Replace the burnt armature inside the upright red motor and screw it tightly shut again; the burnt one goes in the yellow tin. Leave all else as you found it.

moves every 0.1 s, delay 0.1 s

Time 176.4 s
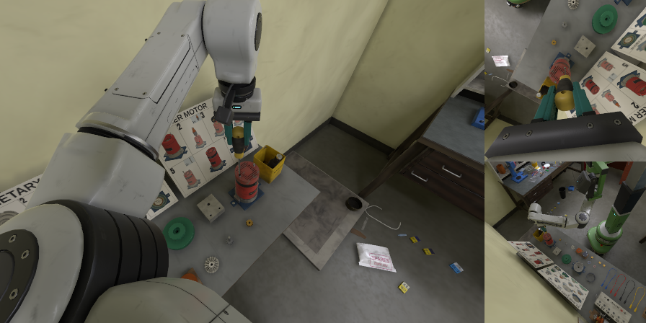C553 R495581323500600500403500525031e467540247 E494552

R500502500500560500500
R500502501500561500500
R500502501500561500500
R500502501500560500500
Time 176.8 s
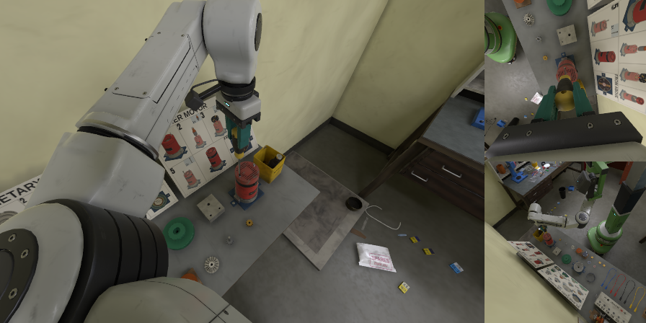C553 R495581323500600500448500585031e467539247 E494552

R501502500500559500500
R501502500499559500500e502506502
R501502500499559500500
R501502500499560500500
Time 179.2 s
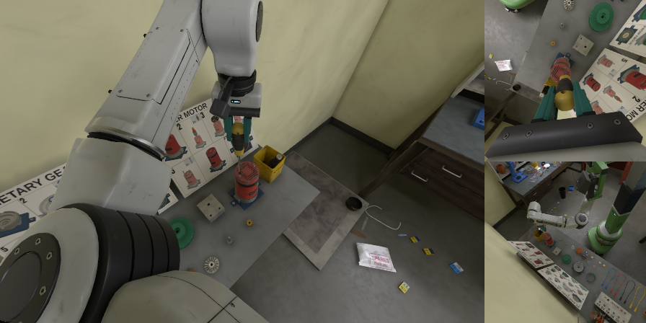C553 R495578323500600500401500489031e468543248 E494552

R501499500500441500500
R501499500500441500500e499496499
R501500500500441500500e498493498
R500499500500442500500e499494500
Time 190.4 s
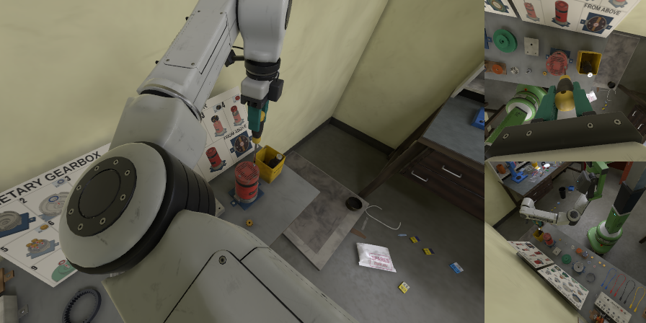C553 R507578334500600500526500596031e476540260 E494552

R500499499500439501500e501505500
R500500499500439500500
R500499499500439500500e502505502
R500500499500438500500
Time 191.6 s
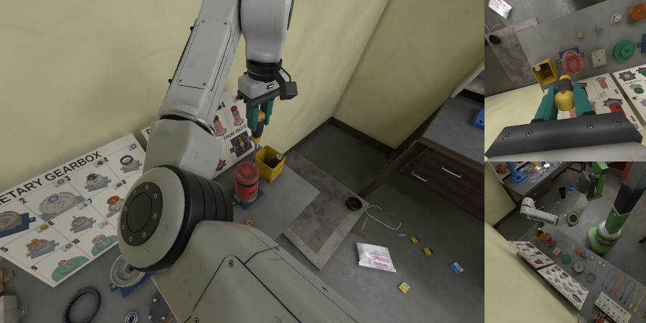C553 R508578334500600500426500433031e480549262 E494552

R501499500500439500500e502503501
R501500500500439500500e501501501
R501500501501439500500e500500500
R500499501501448500500e500500500
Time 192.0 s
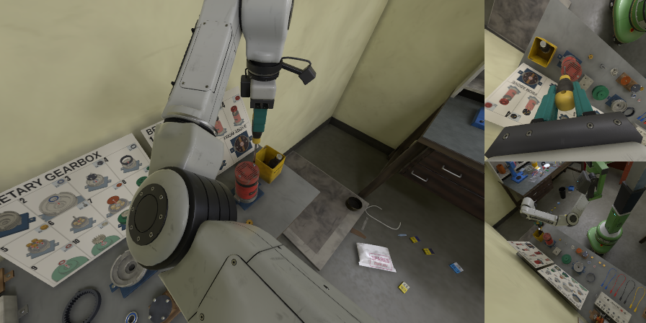C553 R508578334500600500517500401031e481550263 E494552

R500499500500470500500
hold
hold
hold
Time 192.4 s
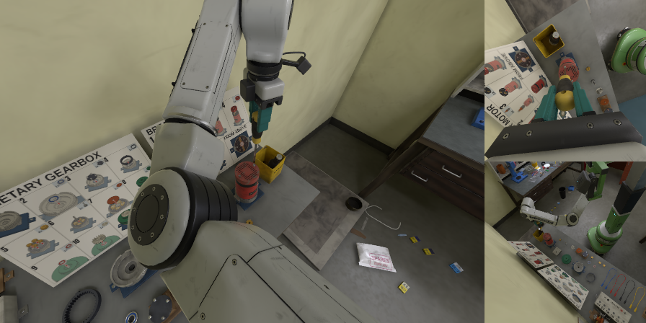C553 R508578334500600500542500409031e481551263 E494552

R500506500e497498497
R501512500500504500500e493493494
R500510500500525500500e487475492
R500503499500547500500e485461492
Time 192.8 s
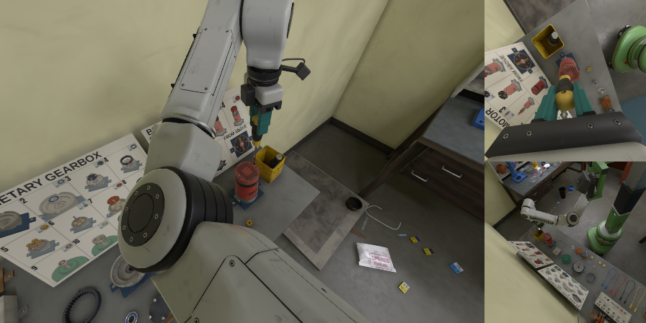C553 R508581334500600500536500407031e480549262 E494552

R499502499500559500500
R499502499500561500500e496488497
R499502500500560501500
R499502500501559500500
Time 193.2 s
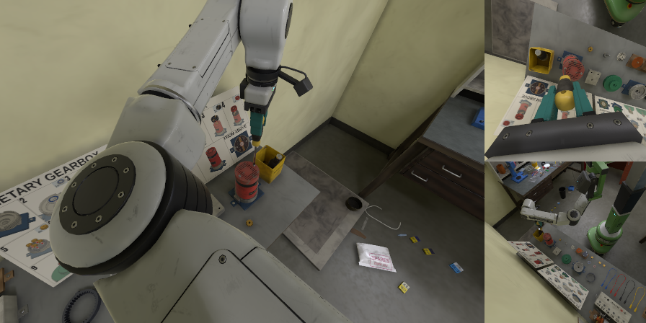C553 R508581334500600499446500416031e475538260 E494552

R499502500501559500500
R499502500501560500500
R499502500501560500500
R499502501501561500500
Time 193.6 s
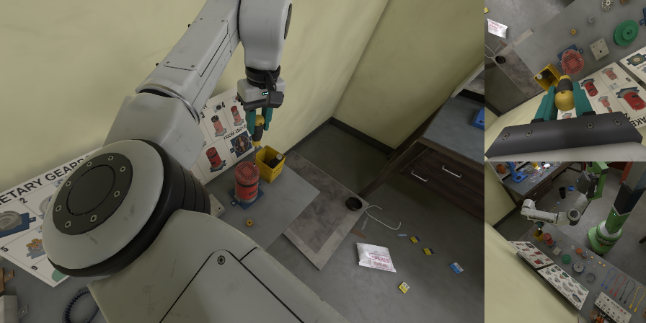C553 R508581333500600499403500475031e475538259 E494552

R500502501501561500500e500506499
R500502501501560500500
R500502501501559499500
R500502501500559499500
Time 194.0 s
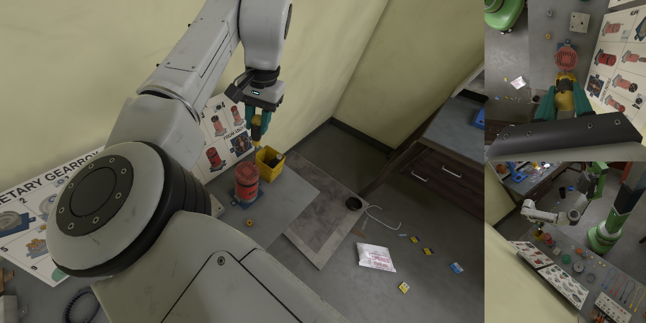C553 R507581334500600500425500567031e475538259 E494552

R501502501500559499500
R502502501500559500500
R502502500500560499500
R501502500500561499500
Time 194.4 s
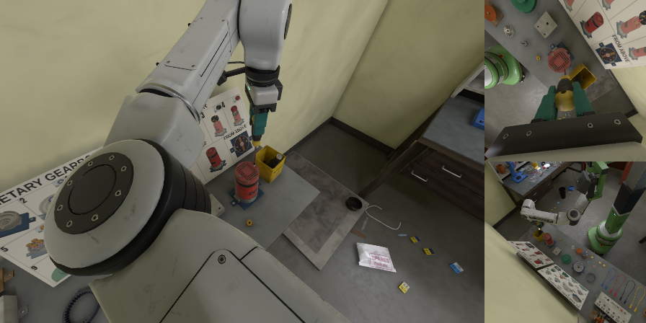C553 R507581334499600500491500600031e475538260 E494552

R501502500499561499500
R502503500499562499500
R502503499499562500500
R502503499499562500500
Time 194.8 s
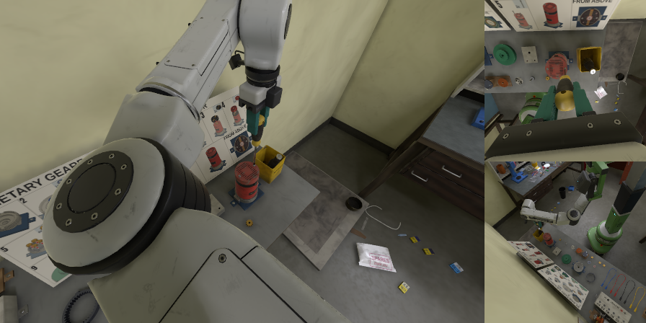C553 R507581335499600501572500570031e475537260 E494552

R501499499499548500500e502505502
R500493499499525500500
R500490499499494500500e503504503
R500491500499464500500e504505504
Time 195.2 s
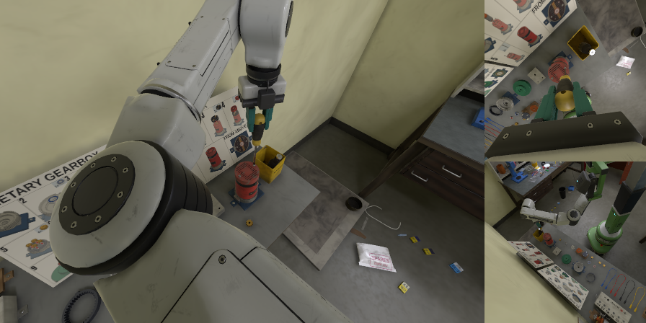C553 R508579334500600500596500528031e476538260 E494552

R500496500500445500500e503506503
R499498499500439500500e501506500
R499498499500439500500
R499499499500439500500
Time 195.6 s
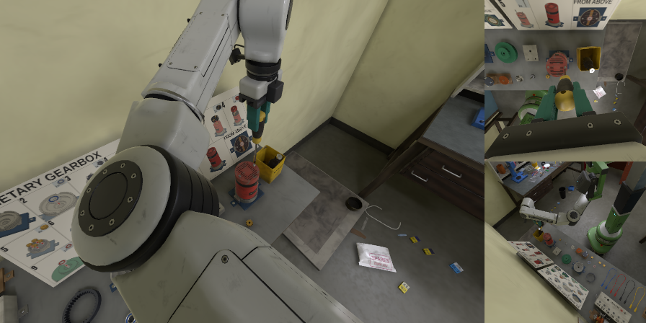C553 R507578334500600500553500585031e477541261 E494552

R500500499500439500500e501506500
R500500499500439500500
R500499499500439500500
R500499499500439500500
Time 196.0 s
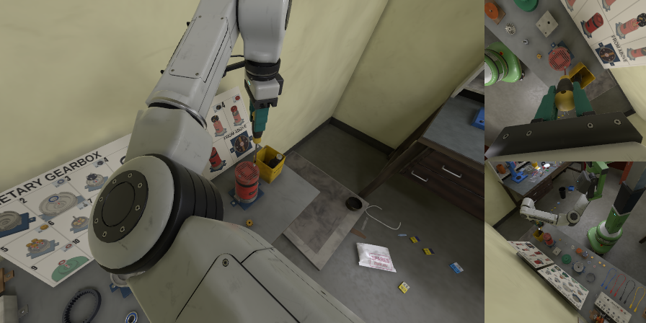C553 R507578334500600500457500590031e478545261 E494552

R501499499500439500500e503507502
R501500499499438500500
R501500499500438500500
R501500499500439500500e504509502
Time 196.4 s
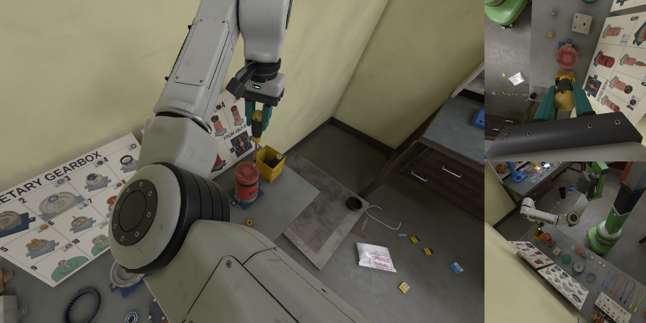C553 R507578334500600500406500533031e479547261 E494552

R501499500500439500500
R501499500500438500500e502503501
R501500500500438500500e500501499
R501499500500439500500e500499500
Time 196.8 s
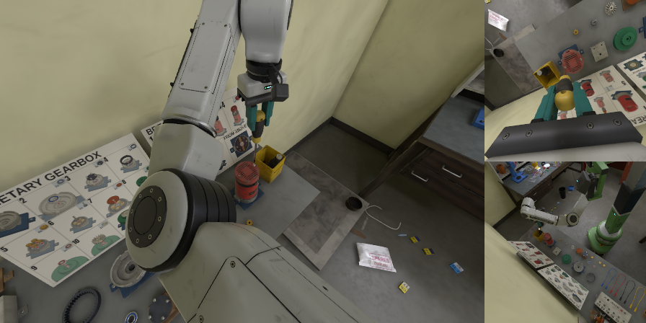C553 R508578334500600500415500447031e480551262 E494552

R501499500500439500500e501500501
R501499500500439500500e500498501
R501500501500439500500e500500500
R501500501500439500500e501500501
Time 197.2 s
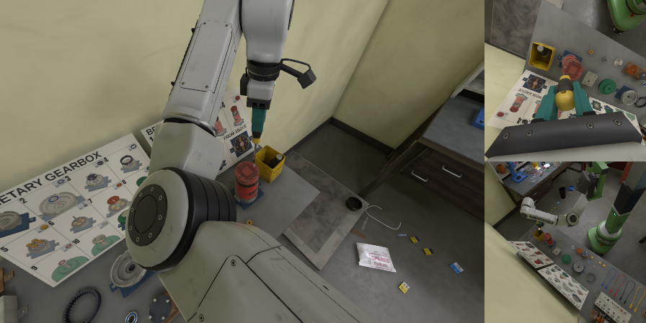C553 R508578334500600500499500400031e481550263 E494552

R501499501500452500500
R500499500501475500500
Re498498499
hold
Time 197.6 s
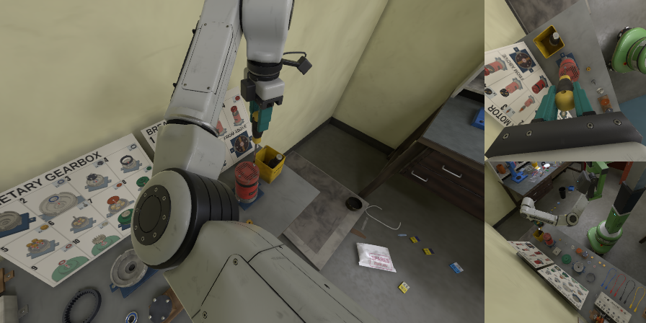C553 R508578334500600500542500409031e481551263 E494552

hold
hold
R500503499
R501506498e498500498
R501508499e497498497
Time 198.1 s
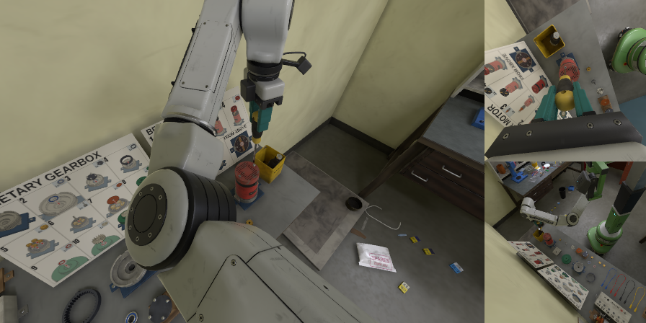C553 R508579334500600501542501409031e480551262 E494552

R500508500500504500500e496495497
R500505500500525500500e489476494
R499502499500547500500e485461492
R499502499500557500500
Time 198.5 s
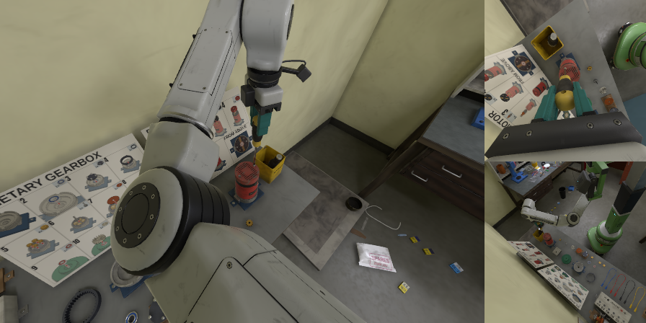C553 R509581334501600500519500402031e476542260 E494552

R499502499500559501500e497487499
R499502500500559501500
R499502500501559501500
R499502500501559501500
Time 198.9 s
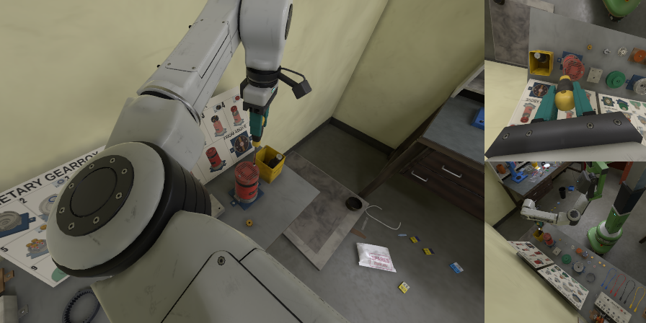C553 R508581333501600499448500415031e475538259 E494552

R499502501501559500500
R499502501501560500500
R499502501501561500500
R500502501501561500500
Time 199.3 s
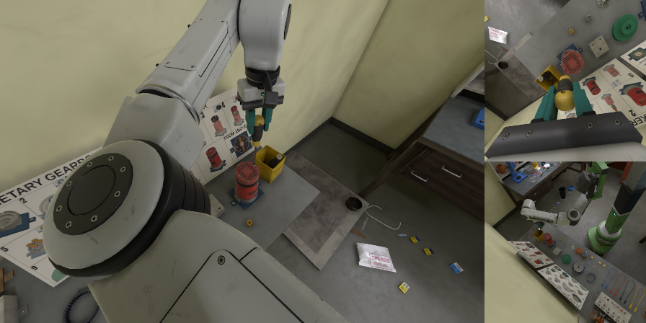C553 R508581333500600499400500494031e475537259 E494552

R500503502501560499500
R500503502501560499500
R501503502501560499500e501508500
R501503501501560499500
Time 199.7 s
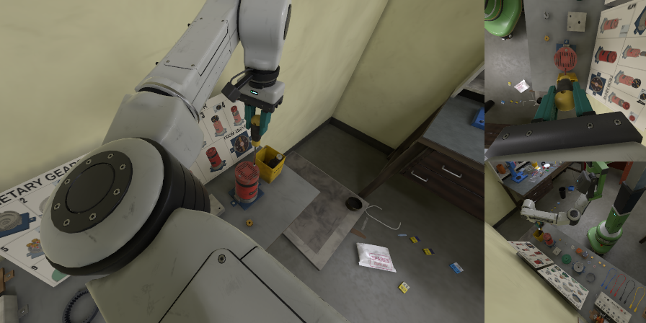C553 R507581334499600499431500573031e476538260 E494552

R502503501500561499500
R502503501500562498500
R502503501499562499500
R502503500499562499500
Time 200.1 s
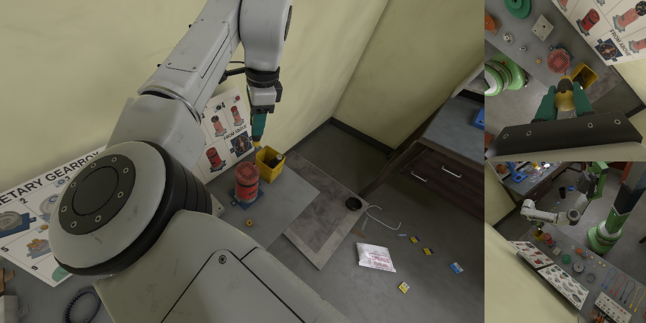C553 R507581334499600500501500600031e476538260 E494552

R502503499499562499500
R502503499499562499500
R502503499498562499500
R502499499498549499500
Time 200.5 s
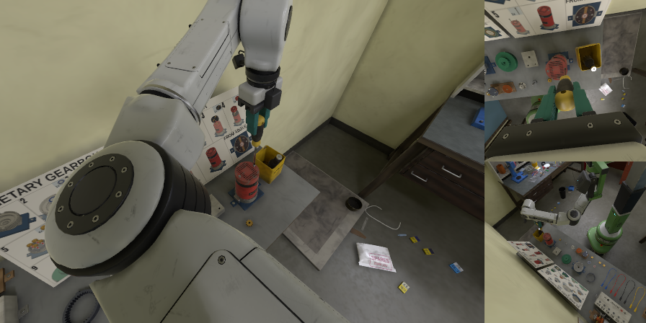C553 R507581335499600501585500553031e475538260 E494552

R501493498498525500500e502502502
R500490498499494500500e502500503
R500491499499464500500
R500495500500446500500
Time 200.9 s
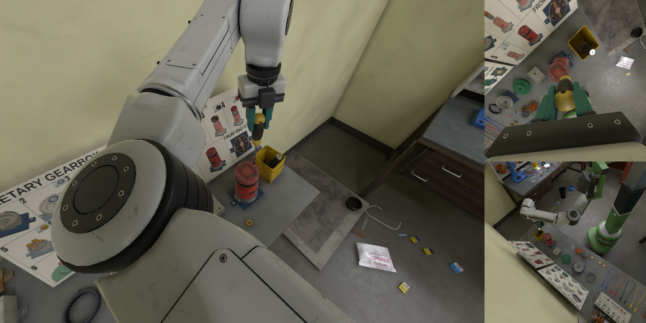C553 R508579334500600500596500529031e476538260 E494552

R500498500500442500500e500502499
R499500500500441500500e499498499
R499500499500440500500
R500499499500439500500
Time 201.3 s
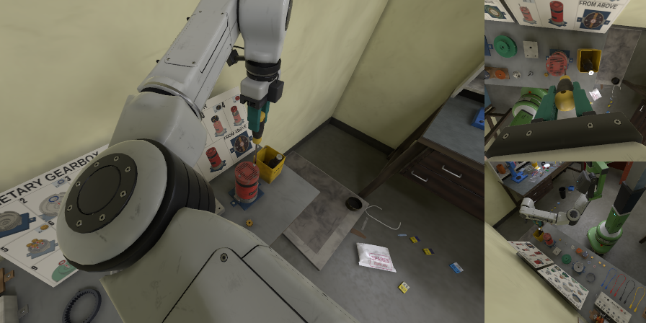C553 R507578334500600500535500594031e476538260 E494552

R500499499500439500500e501506500
R500499499500439500500
R500499499500439501500
R501500498500439500500e501506500
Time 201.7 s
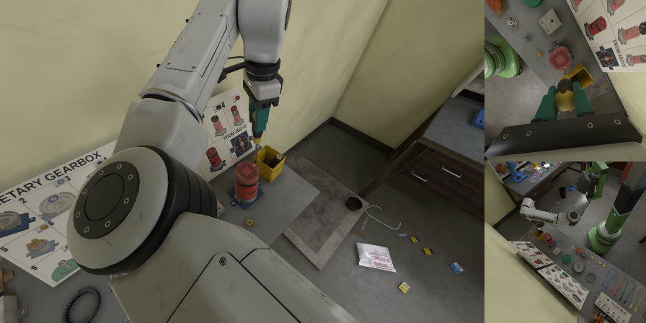C553 R507578334500600500449500586031e477542260 E494552

R501500498500438500500
R500499499500438500500
R501499500500439500500e503507502
R501500499499439500500
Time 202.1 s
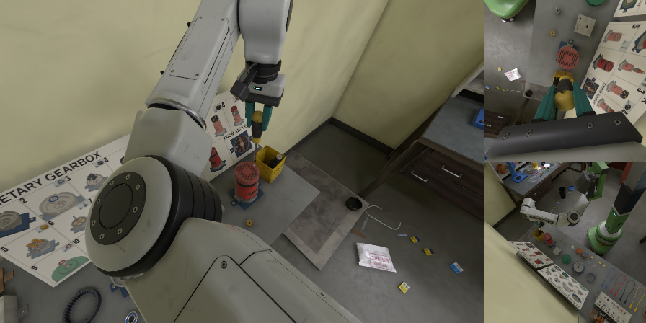C553 R507578334500600500403500524031e477544261 E494552

R501499499500439500500
R502500500500438500500e504509502
R502500500500438500500
R501499500500439500500e504508502
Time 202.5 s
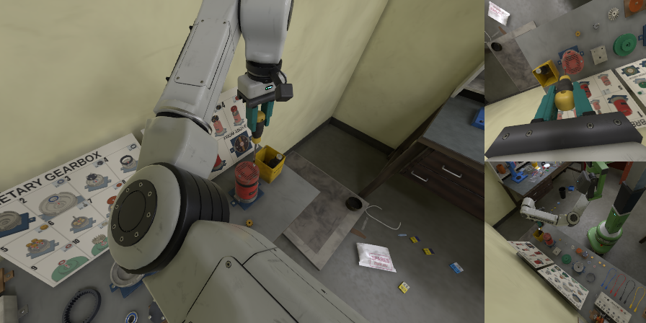C553 R508578333500600500420500440031e479548261 E494552

R501499501500439500500
R501499501500439500500e503504502
R500500501500439500500e500501499
R500500500501450500500
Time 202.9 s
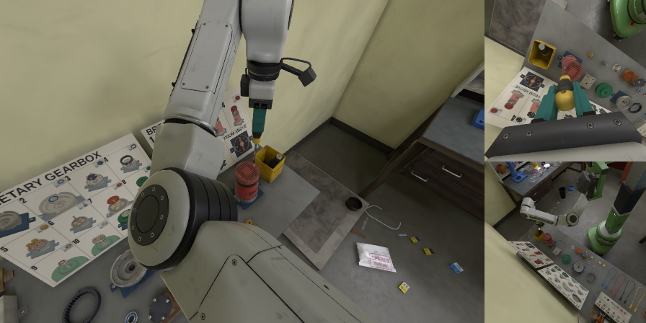C553 R508578334500600500508500400031e481550263 E494552

R500500500500473500500e500500500
R501499500500492500500
hold
R500499499500500500500
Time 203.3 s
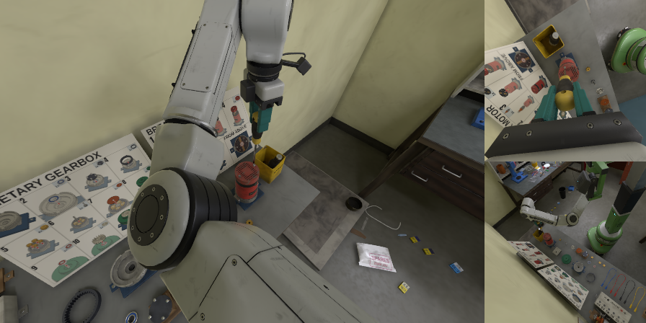C553 R508578334500600500542500409031e481551262 E494552

R500500500
R500501500
R501505500e499500499
R501508500e497498497
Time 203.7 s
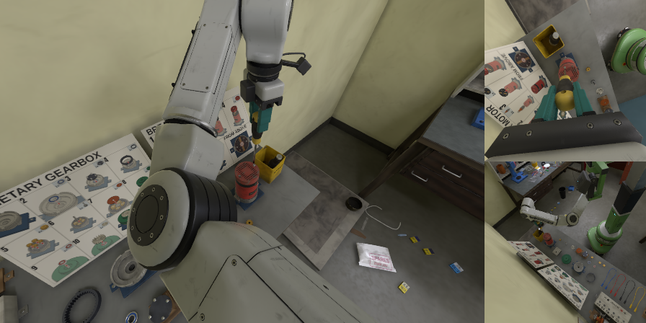C553 R508579334500600500542500409031e480551262 E494552

R500509500e497499497
R500506500500511500500e493488496
R500504499500535500500e486466493
R499503499500553500500e487464493
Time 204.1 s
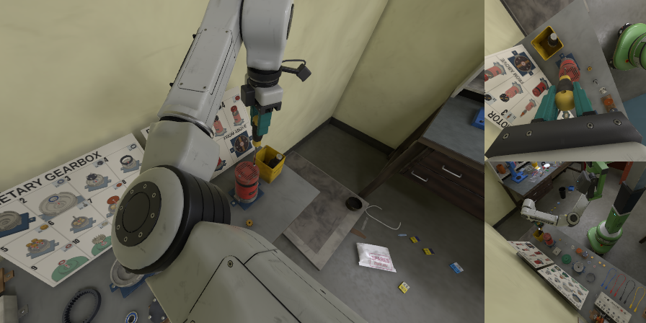C553 R509581334501600500531500405031e479548261 E494552

R498503499500560501500
R499503499500561502500e498491499
R499503500501560501500
R498503500501559501500
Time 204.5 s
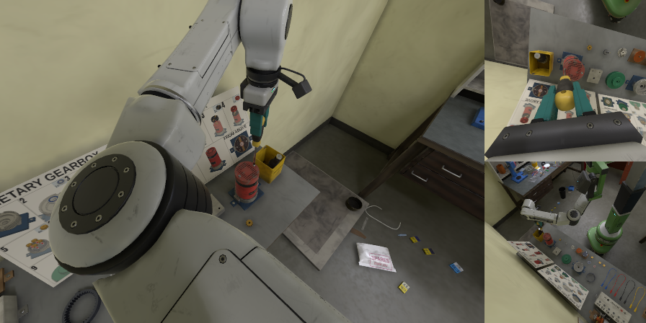C553 R508581333501600499439500421031e475538260 E494552

R498503501501559501500
R499503501502560500500
R499503501502561500500
R499503502502561500500
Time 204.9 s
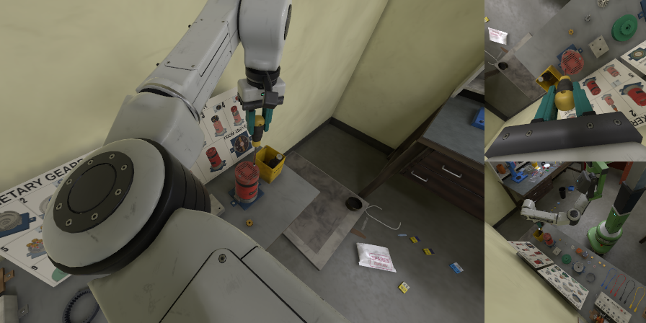C553 R508581333500600499400500495031e475537260 E494552

R500503502501560499500e500506499
R500503502501560499500
R501503502501560499500
R501503501501559499500
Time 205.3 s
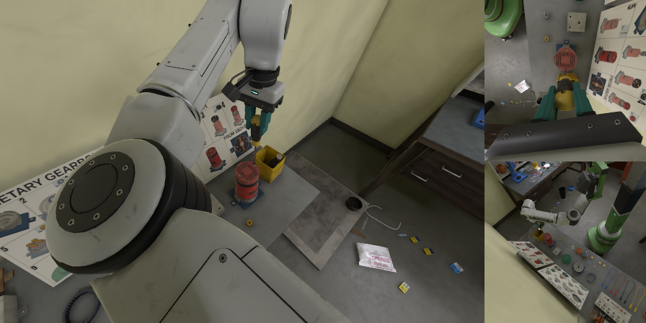C553 R507581334499600499431500573031e476538260 E494552

R501503501501560498500
R501503501500562498500
R502503501500562498500
R503503500499562499500
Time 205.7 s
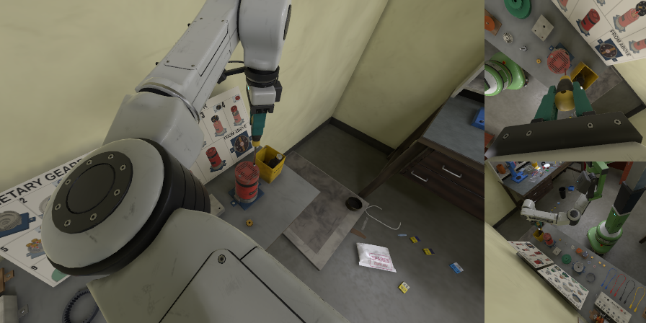C553 R507581334499600500512500599031e475537260 E494552

R503503500499562499500
R502503499499562499500
R502503499498562499500
R502502499498558499500
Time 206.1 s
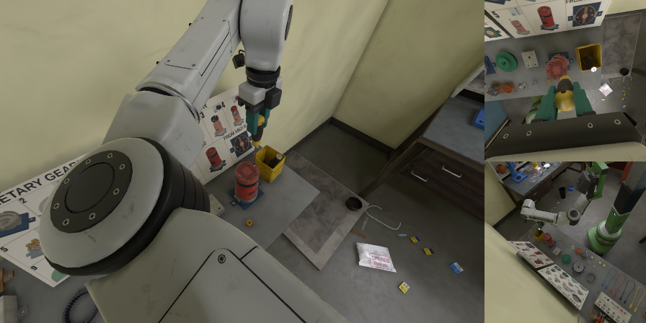C553 R507581335499600502585500553031e475537259 E494552

R502497498498538499500e502503502
R501492498498511499500
R500490498498478500500
R500492500500453500500
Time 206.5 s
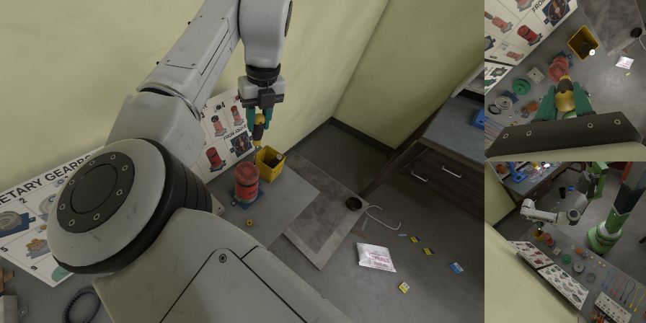C553 R508579334500600500593500536031e476537260 E494552

R499497500500442500500e501503501
R499499499500441500500e500501500
R500499499500441501500
R500499499500440501500e500503499
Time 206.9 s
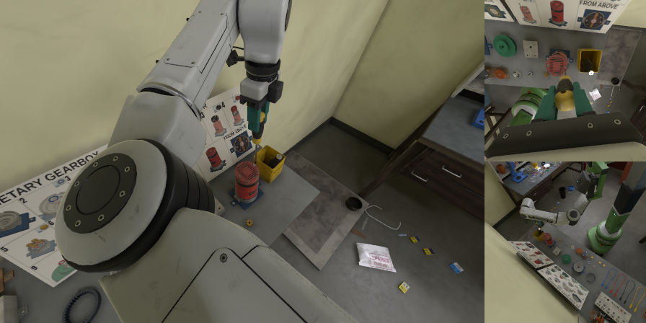C553 R507578334500600500545500589031e476538260 E494552

R500500499500439500500
R499500499500439500500
R500500499500439500500e501506500
R501499499500439500500
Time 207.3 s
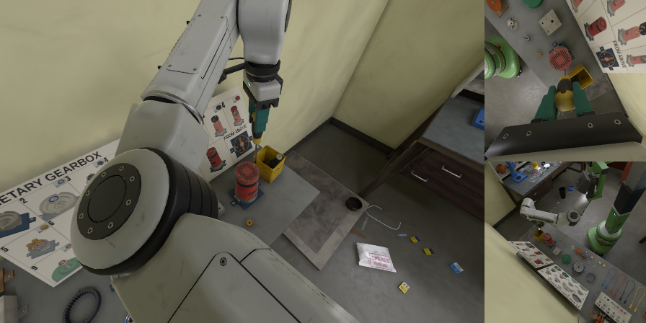C553 R507578334500600500459500591031e476541260 E494552

R501499499500438500500
R501500499500438500500e502507501
R501500499500439500500
R501499499500439500500
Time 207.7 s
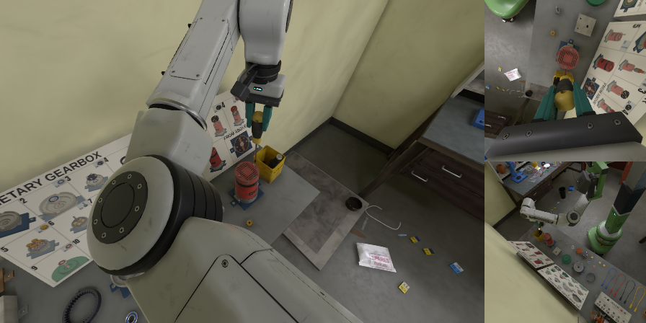C553 R508578334500600500403500524031e477544261 E494552

R501499500500439500500e504508503
R501499500500439500500
R501500499500438500500e503508501
R501500500500438500500
